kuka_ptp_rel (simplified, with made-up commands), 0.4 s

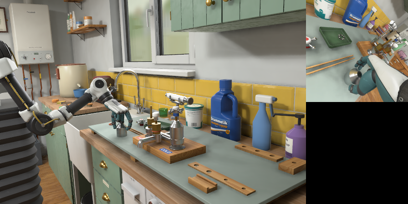R joints 18 4 98 -28 -96 54, 474 -342 83, 0 0 -100, 46 -89 0, 58, tips 15 10 125, 24 83 126, 6 82 125, -10 40 62, -21 39 56. Torso joints 455. Base. Camera -172 -1388 416, 62 76 -18, 77 -64 -4

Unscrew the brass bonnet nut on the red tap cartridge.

PTP_REL {A1 5.75, A2 3.61, A3 3.57, A4 2.86, A5 -8.31, A6 -4.24}
GRIP(56.9)
SET_ring({ring_x 0.1, ring_y -0.4, ring_z 1.8})
SET_little({little_x -0.5, little_y 0.4, little_z 3.4})
